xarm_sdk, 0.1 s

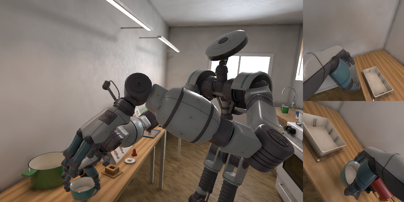R 882 57 959, -8 -18 -98, 92 -39 0, 100, tips 22 -2 154, 30 117 155, 6 120 154. L 914 300 1201, 31 -29 -90, -69 -72 -1, 68, tips 21 -14 153, 30 -102 155, 6 -102 155. Base. Camera 976 800 1453, -47 -87 -17, -88 47 4
right.set_servo_cartesian([881.8, 56.9, 959.3, -179.8, 11.4, 66.9])
right.set_gripper_position(715)
right.move_thumb(21.6, -2.2, 153.8)
right.move_index(29.9, 116.7, 155.0)
right.move_middle(5.9, 119.8, 154.5)
left.set_servo_cartesian([914.0, 300.4, 1201.3, -179.6, -25.3, -44.1])
left.set_gripper_position(485)
left.move_thumb(21.4, -13.6, 152.9)
left.move_index(30.1, -101.9, 154.6)
left.move_middle(5.7, -101.7, 154.6)
base.move(0.0, 0.0, 0.0)

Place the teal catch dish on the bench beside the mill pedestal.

right.set_servo_cartesian([916.9, 23.1, 929.3, -180.7, 11.0, 62.2])
right.set_gripper_position(609)
right.move_thumb(21.7, 16.9, 155.6)
right.move_index(29.8, 104.0, 156.0)
right.move_middle(5.8, 110.5, 154.5)
left.set_servo_cartesian([913.4, 299.8, 1201.2, -179.7, -25.3, -44.1])
left.set_gripper_position(486)
left.move_thumb(21.5, -13.3, 153.0)
left.move_index(30.0, -102.1, 154.7)
left.move_middle(5.7, -101.8, 154.6)
base.move(-0.1, -0.1, 0.0)
